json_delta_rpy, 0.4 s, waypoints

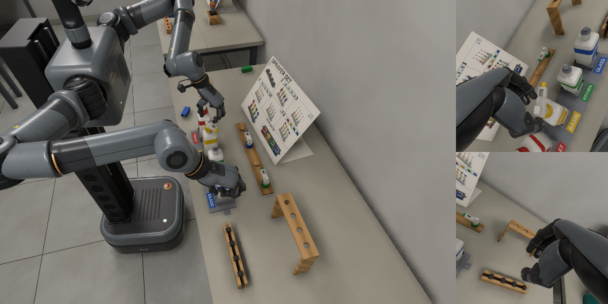R 470 -469 1085, 0 0 -100, 100 0 0, 28, tips 16 24 123, 26 69 124, 6 69 124, -13 40 66. L 437 -74 994, -22 7 -97, -92 31 23, 35, tips 17 -21 123, 26 -73 125, 6 -73 125, -13 -40 67. Base. Camera 450 -871 1720, 5 64 -76, 100 -8 0

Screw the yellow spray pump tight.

{"right": {"position": {"x": -0.2, "y": -0.5, "z": -0.5}, "thumb": {"thumb_x": 0.1, "thumb_y": 0.1, "thumb_z": 0.0}, "index": {"index_x": -0.5, "index_y": 0.1, "index_z": 0.0}, "middle": {"middle_x": 0.0, "middle_y": -0.1, "middle_z": 0.0}, "ring": {"ring_x": -0.1, "ring_y": 0.0, "ring_z": -0.2}}, "left": {"position": {"x": 1.0, "y": -0.3, "z": -0.2}, "rotation": {"roll": 0.6, "pitch": 0.9, "yaw": 45.5}, "thumb": {"thumb_x": 0.1, "thumb_y": 0.1, "thumb_z": 0.0}, "index": {"index_x": 0.2, "index_y": 0.0, "index_z": 0.0}, "middle": {"middle_x": 0.0, "middle_y": -0.1, "middle_z": 0.0}, "ring": {"ring_x": -0.2, "ring_y": 0.1, "ring_z": -0.6}}, "base": {"forward": -0.2, "left": 0.0, "turn_left": 0.0}}
